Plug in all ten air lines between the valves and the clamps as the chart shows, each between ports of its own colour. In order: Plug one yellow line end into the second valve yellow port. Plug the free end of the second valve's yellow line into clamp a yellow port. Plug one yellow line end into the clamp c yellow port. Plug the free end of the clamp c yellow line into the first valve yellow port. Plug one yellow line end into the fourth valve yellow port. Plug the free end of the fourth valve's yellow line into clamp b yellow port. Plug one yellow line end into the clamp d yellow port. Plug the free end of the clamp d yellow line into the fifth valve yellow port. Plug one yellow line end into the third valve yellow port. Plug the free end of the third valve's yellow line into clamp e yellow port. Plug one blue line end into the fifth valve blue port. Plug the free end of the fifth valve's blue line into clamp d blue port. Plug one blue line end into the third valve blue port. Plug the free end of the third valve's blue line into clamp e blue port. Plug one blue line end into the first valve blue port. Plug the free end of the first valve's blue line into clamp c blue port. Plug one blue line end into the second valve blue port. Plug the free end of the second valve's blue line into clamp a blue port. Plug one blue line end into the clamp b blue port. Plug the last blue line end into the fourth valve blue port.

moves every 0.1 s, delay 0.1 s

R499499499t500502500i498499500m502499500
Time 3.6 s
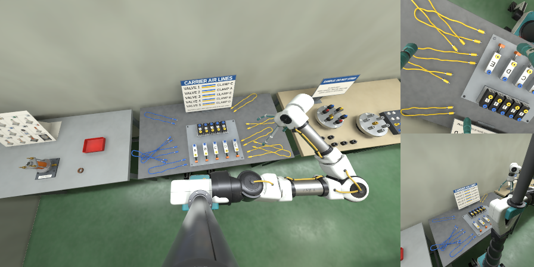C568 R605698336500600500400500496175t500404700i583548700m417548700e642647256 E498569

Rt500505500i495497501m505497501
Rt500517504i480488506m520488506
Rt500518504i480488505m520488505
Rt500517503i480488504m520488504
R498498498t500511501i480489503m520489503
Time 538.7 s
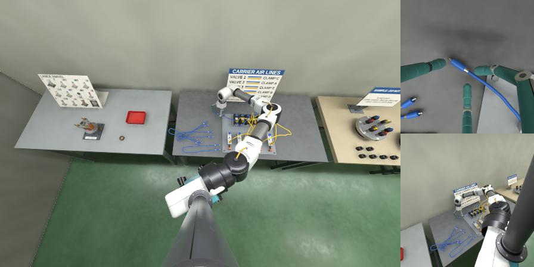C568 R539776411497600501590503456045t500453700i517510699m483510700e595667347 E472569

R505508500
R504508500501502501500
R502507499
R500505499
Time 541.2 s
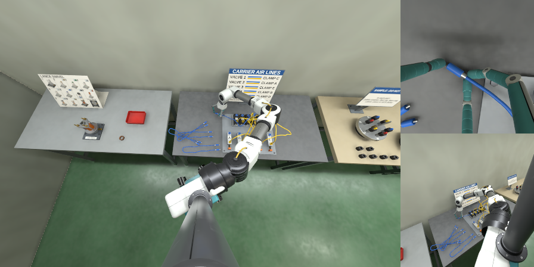C568 R541781411496600502588504453028t500453699i506503700m494504700e595669347 E472569

R500497498503500504500
R501497497505500508500
R501497497506500511500
R503498497507500514500
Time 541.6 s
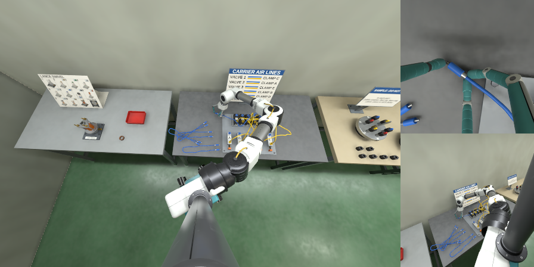C568 R541780411489599506587513453028t500453699i506503700m494503700e599668344 E472569

R503498496509500516500
R503498496510500518500
R503498496510500519500
R503499497510500519500
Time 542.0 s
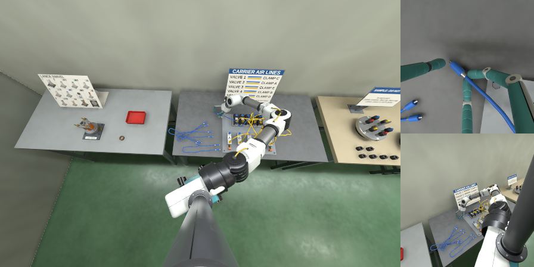C568 R540780411469594516583535456028t500453699i506503700m494503700e607666336 E472569

R503500497510500519500
R504500497511500519500
R505500497511500518500
R506501497510501516500
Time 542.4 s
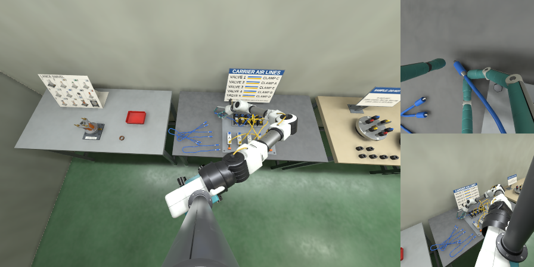C568 R540779411451584525574555461028t500453699i506503700m494503700e612666330 E472569

R505501498508501514500
R503500498507501512500
R501500498506500509500
hold
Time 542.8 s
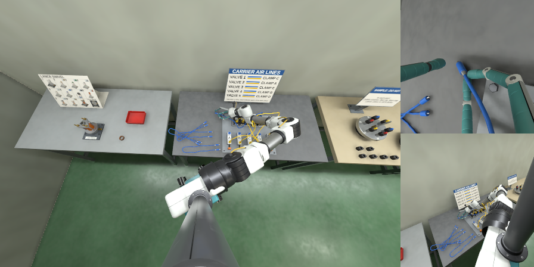C568 R541779411438571532563570466028t500453699i506503700m494503700e615667325 E472569

hold
hold
R499498499
hold
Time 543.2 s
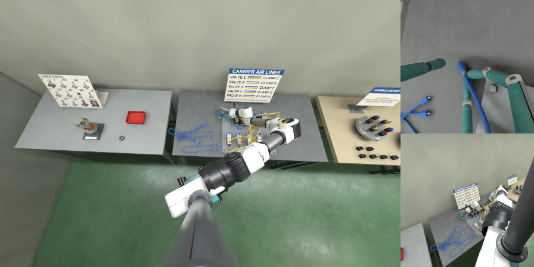C568 R541779411437570534562572468028t500453699i506503700m494503700e615667325 E472569

hold
hold
Rt500509500
Rt500505502
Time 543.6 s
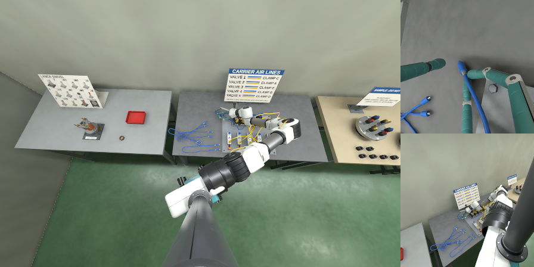C568 R541779411437570534562572468026t500455699i506503700m494503700e615667325 E472569

Rt500505502
Rt500505502
Rt500508501
Rt500509500
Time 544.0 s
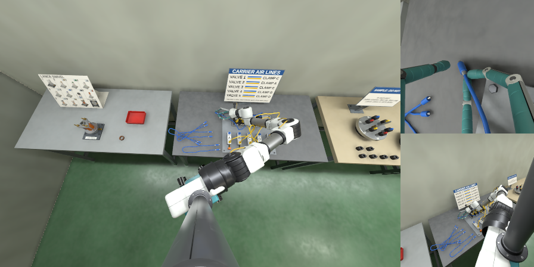C568 R541779411437570534562572468022t500462702i506503700m494503700e615667325 E472569

Rt500509500
Rt500509500
Rt500509500
Rt500509499
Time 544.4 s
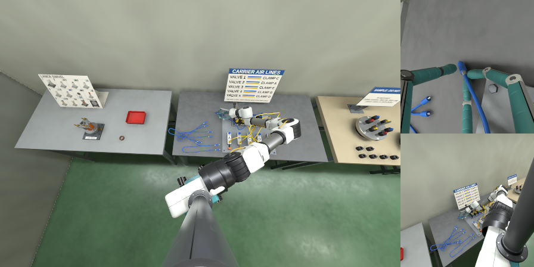C568 R541779411437570534562572468012t500476702i506503700m494503700e615667325 E472569

Rt500510499
Rt500509499
Rt500509499
Rt500510498
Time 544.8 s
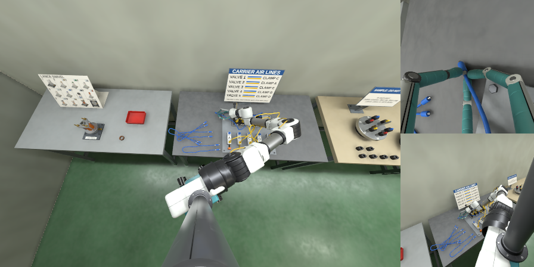C568 R541779411437570534562572468006t500486701i506504700m494504700e615667325 E472569

R499498498t500511497i499498499
R499496498t500512496i498497499
R500494498t500512496i498495499m501496499
R500492499i497492498m501495498
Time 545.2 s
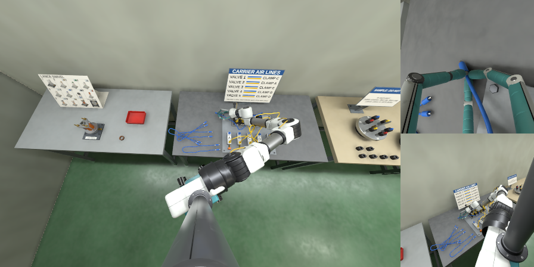C568 R541779411437570534562572468005t500491700i506506700m494506700e615667325 E472569

R500493499t500511496i497490498m501492498
Ri496488497m502490497
R499497498
hold
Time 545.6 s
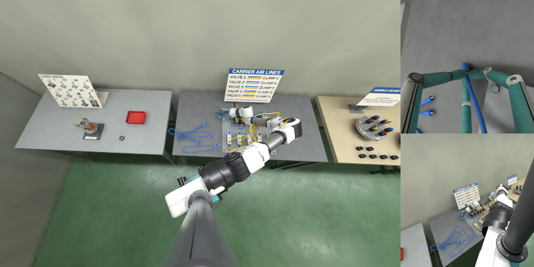C568 R541777411437570534562572468004t500491700i506505700m492499699e616666325 E472569

hold
hold
Rt500507498i492494497m509502498
R500497499t500513495i484489493m517498494
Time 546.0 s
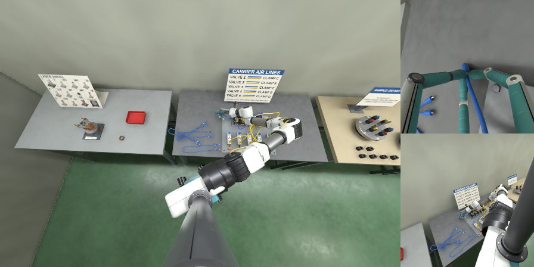C568 R540777411437570534562572468004t500491700i506506700m492497698e616666325 E472569

R500492499t500519492i477485488m524493490
R500486499
R500481498t500513495i484487492m516497494
R500480498
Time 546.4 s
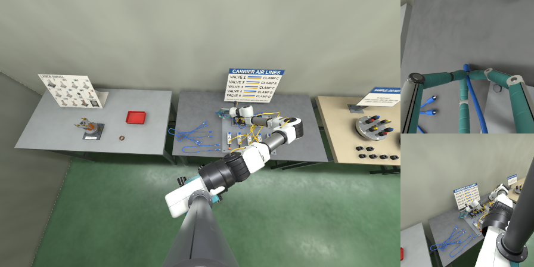C568 R541774411437570534562572468002t500493699i506507700m494497698e616663324 E472569

R499485498500500501500
hold
hold
hold
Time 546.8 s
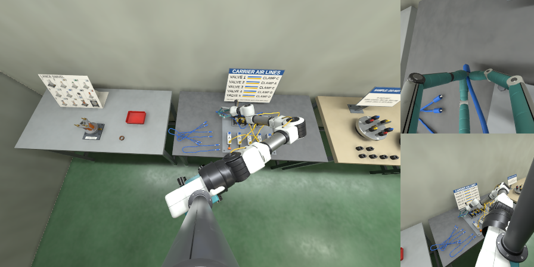C568 R541770411436569534561572468003t500493699i505507700m493497698e617661324 E472569

R500504499
R500509499
R500513499
R500513499
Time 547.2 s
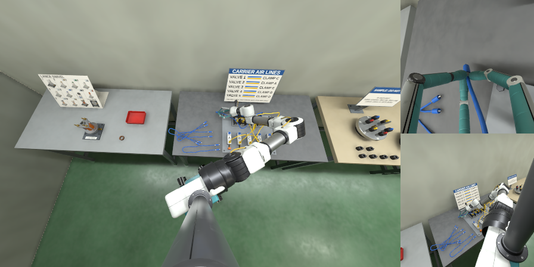C568 R541773411436569534561572468003t500493699i505507700m493497698e616663324 E472569

R499509498
hold
hold
hold
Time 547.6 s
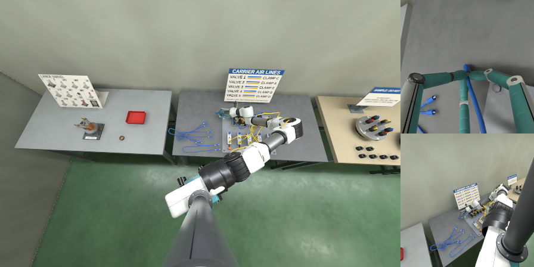C568 R541776411436569534561572468003t500493699i505507700m493497698e616665324 E472569

Rt500493500i501494500m496509501
Ri501491499
Rt500493501i500490499
Rt500494501i498492498m497506501
